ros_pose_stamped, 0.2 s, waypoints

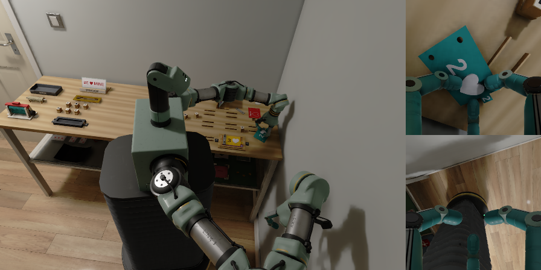R 394 -333 231, 0 0 -100, -87 -49 -1, 36, tips 0 -26 133, 23 13 133, -23 13 133. L 602 352 11, -13 10 -99, -76 63 16, 36, tips 0 26 133, 22 -13 132, -22 -13 133. Base. Camera 47 -649 990, 14 71 -69, 99 -14 5
right_pose: {position: {x: 0.3939, y: -0.3327, z: 0.2306}, orientation: {x: -0.862, y: 0.507, z: -0.001, w: 0.003}}
right_gripper: {position: 0.0359}
right_thumb: {thumb_x: 0.0000, thumb_y: -0.0260, thumb_z: 0.1328}
right_index: {index_x: 0.0225, index_y: 0.0128, index_z: 0.1326}
right_middle: {middle_x: -0.0225, middle_y: 0.0128, middle_z: 0.1326}
left_pose: {position: {x: 0.6024, y: 0.3518, z: 0.0114}, orientation: {x: 0.427, y: -0.901, z: -0.073, w: 0.037}}
left_gripper: {position: 0.0357}
left_thumb: {thumb_x: 0.0000, thumb_y: 0.0259, thumb_z: 0.1327}
left_index: {index_x: 0.0221, index_y: -0.0132, index_z: 0.1325}
left_middle: {middle_x: -0.0225, middle_y: -0.0129, middle_z: 0.1325}
base: {forward: 0.0000, left: 0.0000, turn_left: 0.000}

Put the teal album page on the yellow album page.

right_pose: {position: {x: 0.3942, y: -0.3328, z: 0.2304}, orientation: {x: -0.862, y: 0.507, z: -0.001, w: 0.004}}
right_gripper: {position: 0.0367}
right_thumb: {thumb_x: 0.0000, thumb_y: -0.0258, thumb_z: 0.1328}
right_index: {index_x: 0.0228, index_y: 0.0129, index_z: 0.1327}
right_middle: {middle_x: -0.0228, middle_y: 0.0129, middle_z: 0.1327}
left_pose: {position: {x: 0.6026, y: 0.3517, z: 0.0083}, orientation: {x: 0.426, y: -0.901, z: -0.074, w: 0.037}}
left_gripper: {position: 0.0363}
left_thumb: {thumb_x: 0.0000, thumb_y: 0.0263, thumb_z: 0.1325}
left_index: {index_x: 0.0222, index_y: -0.0135, index_z: 0.1324}
left_middle: {middle_x: -0.0226, middle_y: -0.0129, middle_z: 0.1325}
base: {forward: 0.0000, left: -0.0001, turn_left: 0.000}
